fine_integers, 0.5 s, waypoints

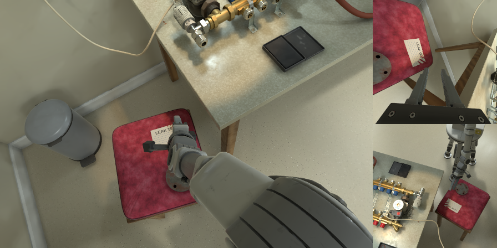R 647 67 699, 67 -14 -73, 60 -48 64, 32. Camera 340 107 1383, 39 -9 -92, -48 -87 -12
64659,6727,69945,22279,12389,7551,3195

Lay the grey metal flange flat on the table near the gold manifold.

62104,11763,57795,19419,14930,6248,3195
